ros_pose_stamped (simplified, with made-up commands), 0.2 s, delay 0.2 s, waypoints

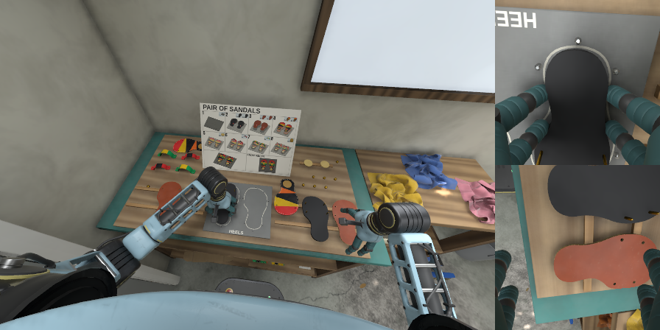R 342 -317 963, 17 0 -99, 99 0 17, 112, tips 19 -66 131, 19 66 131, -19 66 131, -19 -66 131. L 396 138 892, 2 -2 -100, -4 100 -2, 46, tips 19 31 130, 19 -31 131, -19 -35 131, -19 34 131. Base. Head 6 53. Camera 126 8 1566, 60 7 -80, 11 -99 0
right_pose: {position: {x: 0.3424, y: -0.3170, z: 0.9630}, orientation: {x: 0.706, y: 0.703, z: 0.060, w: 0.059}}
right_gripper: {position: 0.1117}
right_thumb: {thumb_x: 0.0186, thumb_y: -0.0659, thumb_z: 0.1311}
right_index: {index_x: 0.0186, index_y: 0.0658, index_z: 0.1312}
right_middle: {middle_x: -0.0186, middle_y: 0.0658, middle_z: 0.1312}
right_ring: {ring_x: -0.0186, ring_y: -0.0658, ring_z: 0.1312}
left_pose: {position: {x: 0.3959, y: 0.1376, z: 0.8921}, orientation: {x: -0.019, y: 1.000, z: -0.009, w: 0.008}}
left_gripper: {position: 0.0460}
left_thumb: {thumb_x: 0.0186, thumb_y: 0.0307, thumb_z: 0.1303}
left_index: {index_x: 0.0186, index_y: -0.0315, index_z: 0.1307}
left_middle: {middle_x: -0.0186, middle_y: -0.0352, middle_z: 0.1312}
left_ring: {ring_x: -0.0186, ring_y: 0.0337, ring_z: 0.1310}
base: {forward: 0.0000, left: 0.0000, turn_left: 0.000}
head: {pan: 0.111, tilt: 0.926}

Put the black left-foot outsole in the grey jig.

right_pose: {position: {x: 0.3425, y: -0.3166, z: 0.9631}, orientation: {x: 0.702, y: 0.707, z: 0.059, w: 0.060}}
right_thumb: {thumb_x: 0.0186, thumb_y: -0.0658, thumb_z: 0.1312}
right_index: {index_x: 0.0186, index_y: 0.0657, index_z: 0.1312}
right_middle: {middle_x: -0.0186, middle_y: 0.0657, middle_z: 0.1312}
right_ring: {ring_x: -0.0186, ring_y: -0.0657, ring_z: 0.1312}
left_pose: {position: {x: 0.3957, y: 0.1374, z: 0.8849}, orientation: {x: -0.020, y: 1.000, z: -0.009, w: 0.011}}
left_gripper: {position: 0.0314}
left_thumb: {thumb_x: 0.0186, thumb_y: 0.0265, thumb_z: 0.1290}
left_index: {index_x: 0.0186, index_y: -0.0201, index_z: 0.1283}
left_middle: {middle_x: -0.0186, middle_y: -0.0261, middle_z: 0.1301}
left_ring: {ring_x: -0.0186, ring_y: 0.0240, ring_z: 0.1292}
base: {forward: 0.0007, left: -0.0001, turn_left: 0.001}
head: {pan: 0.119, tilt: 0.915}
